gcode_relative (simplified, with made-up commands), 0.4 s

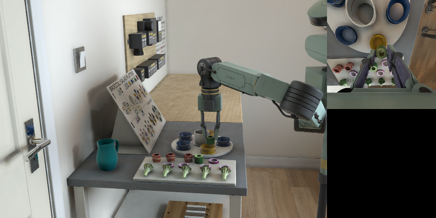R 594 51 89, -1 1 -100, -99 14 1, 29. Base. Camera 647 1368 545, 9 -96 -26, -100 -8 -3

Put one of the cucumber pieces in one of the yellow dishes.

G91 G1 X7.0 Y-10.3 Z-10.3 A0.0 B0.0 C0.0 S24.9
